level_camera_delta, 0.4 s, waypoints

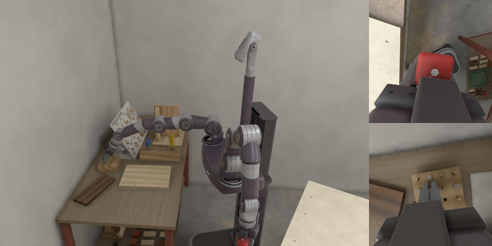R -520 1079 1597, -50 86 2, 4 0 100, 6. L 256 1037 885, 0 100 -1, -87 0 49, 46. Base. Camera 1908, 0 45 89, 100 0 0

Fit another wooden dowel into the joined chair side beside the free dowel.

R507350509499501500494 L500499500500500500490 B500500500
